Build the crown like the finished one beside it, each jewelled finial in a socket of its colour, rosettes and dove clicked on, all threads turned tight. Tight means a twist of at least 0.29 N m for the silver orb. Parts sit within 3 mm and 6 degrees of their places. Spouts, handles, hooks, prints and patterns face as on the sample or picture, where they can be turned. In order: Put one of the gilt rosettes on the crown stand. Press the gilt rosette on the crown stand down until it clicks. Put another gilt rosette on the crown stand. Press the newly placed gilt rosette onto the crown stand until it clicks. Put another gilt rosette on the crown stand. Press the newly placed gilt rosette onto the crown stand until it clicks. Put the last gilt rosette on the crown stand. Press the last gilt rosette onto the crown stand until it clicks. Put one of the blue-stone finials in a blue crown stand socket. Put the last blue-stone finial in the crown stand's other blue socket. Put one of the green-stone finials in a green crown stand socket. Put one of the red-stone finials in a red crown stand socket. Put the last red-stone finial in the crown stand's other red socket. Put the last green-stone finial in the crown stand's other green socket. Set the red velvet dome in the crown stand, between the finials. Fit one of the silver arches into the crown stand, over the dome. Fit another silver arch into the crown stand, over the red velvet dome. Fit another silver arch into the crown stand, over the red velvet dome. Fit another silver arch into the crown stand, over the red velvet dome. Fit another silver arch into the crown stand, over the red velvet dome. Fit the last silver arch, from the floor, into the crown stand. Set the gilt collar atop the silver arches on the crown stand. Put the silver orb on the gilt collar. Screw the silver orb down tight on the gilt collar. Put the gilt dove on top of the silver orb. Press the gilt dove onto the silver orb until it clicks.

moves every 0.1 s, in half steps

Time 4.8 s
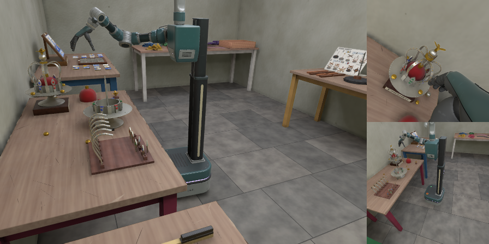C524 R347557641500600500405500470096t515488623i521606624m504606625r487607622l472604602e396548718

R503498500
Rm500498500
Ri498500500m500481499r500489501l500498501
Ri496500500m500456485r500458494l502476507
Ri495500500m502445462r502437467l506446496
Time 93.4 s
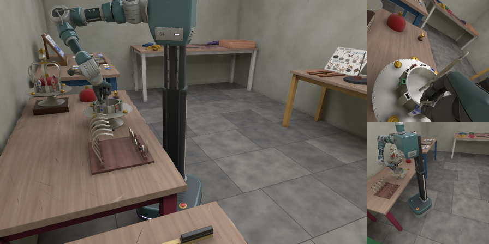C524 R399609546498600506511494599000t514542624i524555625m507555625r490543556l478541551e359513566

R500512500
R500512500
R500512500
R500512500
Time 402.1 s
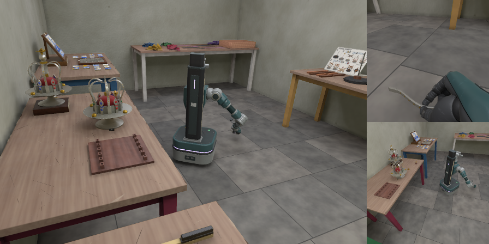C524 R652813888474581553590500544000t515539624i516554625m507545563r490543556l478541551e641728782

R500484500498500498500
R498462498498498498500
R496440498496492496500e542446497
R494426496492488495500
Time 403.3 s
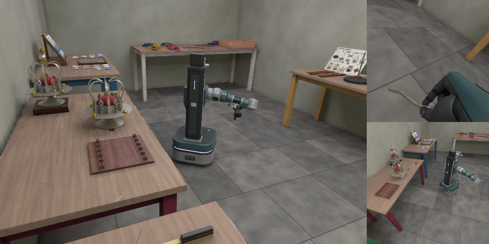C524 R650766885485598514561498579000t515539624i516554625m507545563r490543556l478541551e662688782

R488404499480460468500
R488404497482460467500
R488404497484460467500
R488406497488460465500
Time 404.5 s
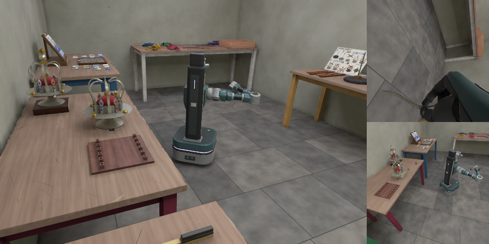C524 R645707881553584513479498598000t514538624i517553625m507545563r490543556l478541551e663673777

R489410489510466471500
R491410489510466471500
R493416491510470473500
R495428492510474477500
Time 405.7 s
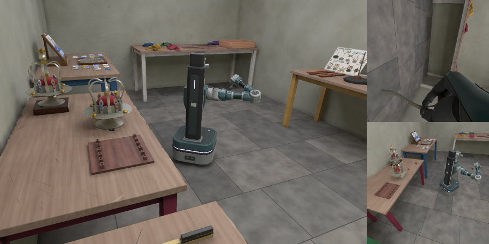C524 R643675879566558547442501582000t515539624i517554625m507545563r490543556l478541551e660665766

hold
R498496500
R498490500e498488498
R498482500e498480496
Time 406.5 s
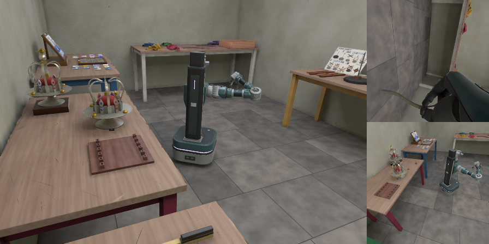C524 R643668879566558547442500582000t515539624i517554625m507545563r490543556l478541551e660658766

R498452498e500458498
R498446500e500454500
R498448500e500454500
R498450500e498454498
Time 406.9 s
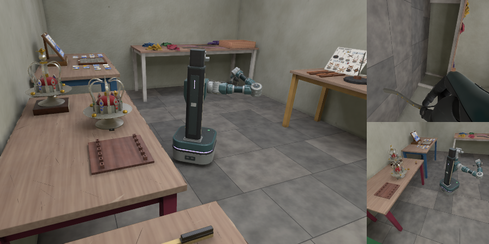C524 R643658879566559547442501582000t515538624i516553625m507545563r490543556l478541551e660649767

R498456498e498454496
R498456498e498454496
R498454500e498452496
R498452500e498452498
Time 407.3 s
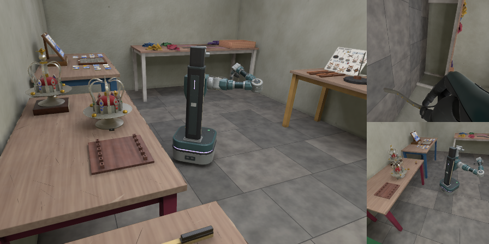C524 R643647879566558547442501582000t515538624i516553625m507545563r490543556l478541551e660639767

R498452500e498452496
R498452500e498452496
R498454498e498454496
R498458498e498454494
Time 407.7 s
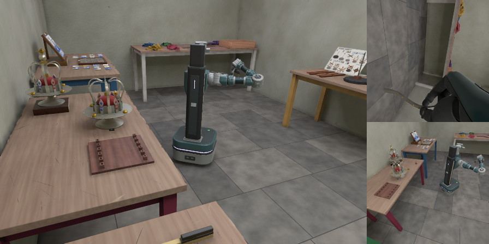C524 R643637879566559547442501582000t515538624i516553625m507545563r490543556l478541551e660630767

R496456500e498452494
R496452500e498452496
R498454500e498454496
R498456498e498456496
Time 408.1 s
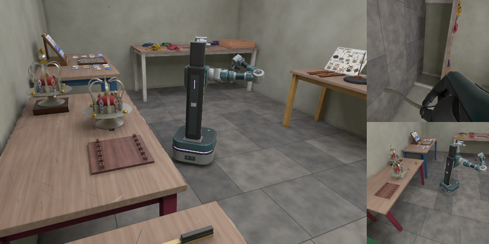C524 R643628879566559547442501582000t515538624i516553625m507545563r490543556l478541551e660620767

R498456498e498456496
R496454500e498454496
R498452500e498452496
R498456500e498452494
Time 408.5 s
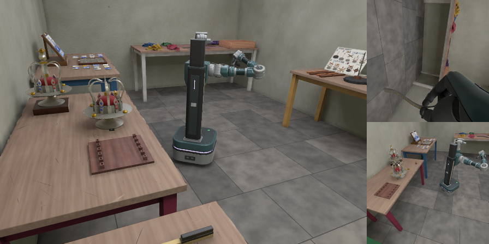C524 R643619879566558547442500582000t515538624i516553625m507545563r490543556l478541551e660610767

R498456498e498452494
R496454498e498452494
R496452500e498452496
R498452500e498454498
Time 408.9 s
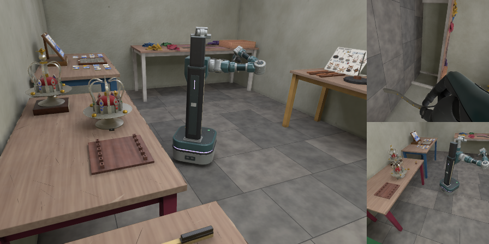C524 R643609879566558547442500582000t515538624i516553625m507545563r490543556l478541551e660600767

R498456500e498456496
R498458498e498456494
R498454498e498454494
R496452498e498452496
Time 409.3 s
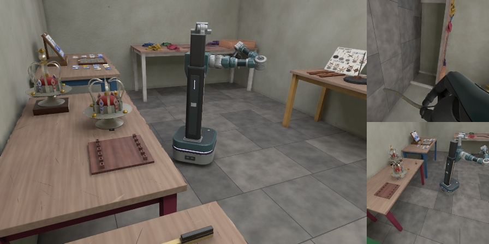C524 R643599879566558547442500582000t515538624i516553625m507545563r490543556l478541551e660591767

R496454500e498452496
R498454500e498452496
R498454500e498452494
R496454498e498452494
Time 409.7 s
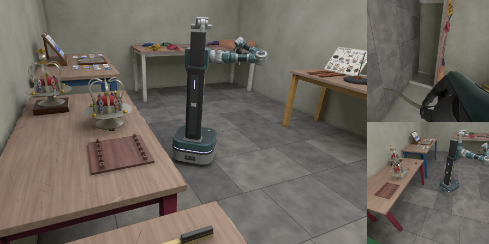C524 R643589879566558547442501582000t515538624i516553625m507545563r490543556l478541551e660581767

R496454498e498452494
R498454500e498450494
R498460500e497450492
R496468498e497452490
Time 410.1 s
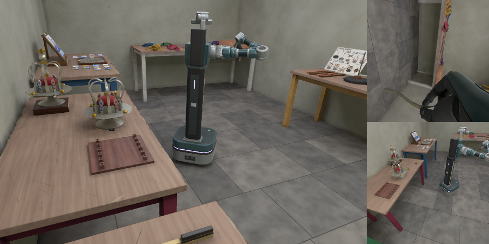C524 R643580879566559547442501582000t515538624i516553625m507545563r490543556l478541551e660571767

R496472498e497464492
R498478500e496476496
R498486500e498488496
Re498494496
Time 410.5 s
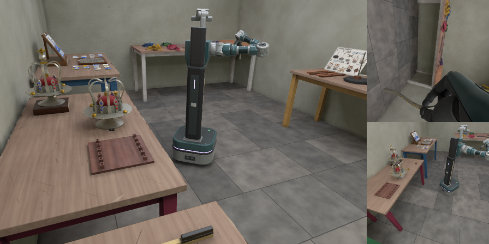C524 R643576879566559547442501582000t515538624i516553625m507545563r490543556l478541551e660565766

hold
hold
hold
B500500501
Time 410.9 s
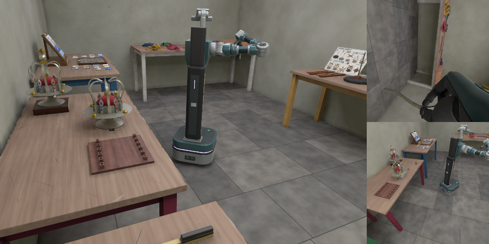C524 R643575879566559547442500582000t515538624i516553625m507545563r490543556l478541551e660565766

B498501506
B496502514
B494503522
B492504529
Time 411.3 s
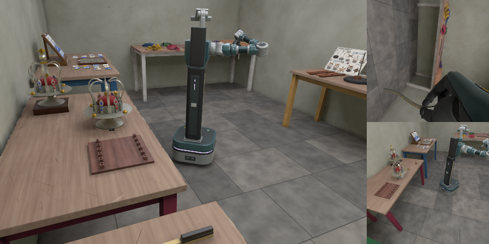C524 R639575882565559549439500579000t515538624i516553625m507545563r490543556l478541551e660565770

B490504535
B489505542
B487506548
B485507555
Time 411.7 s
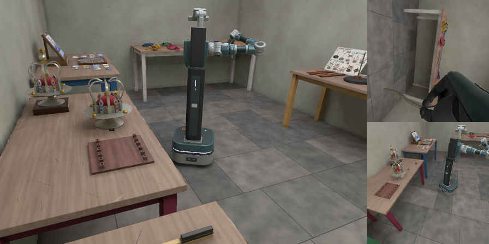C524 R623575890558559557430500571000t515538624i516553625m507545563r490543556l478541551e658565781

B484507560
B483508565
B481508569
B480509573
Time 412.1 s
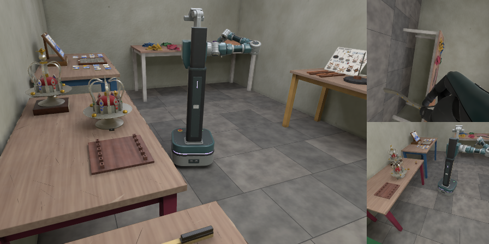C524 R600575897548559566419500558000t515538624i516553625m507545563r490543556l478541551e651565798

B479509577
B478509579
B477509581
B477509582
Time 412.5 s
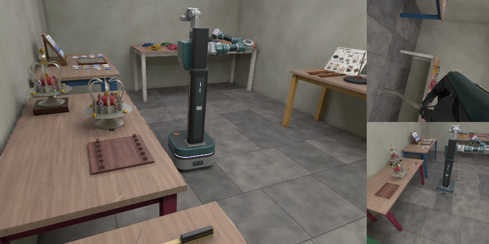C524 R562575901529559576406501535000t515538624i516553625m507545563r490543556l478541551e639565817

B477510583
B478510584
B478509583
B478509581
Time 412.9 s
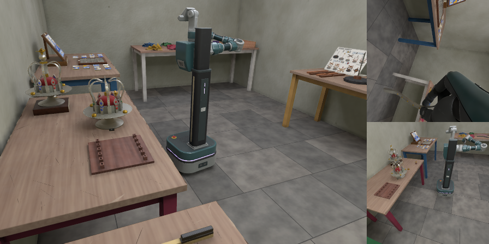C524 R530575896511558580401501513000t515538624i516553625m507545563r490543556l478541551e622565834

B478509578
B479509576
B480509573
B481508569
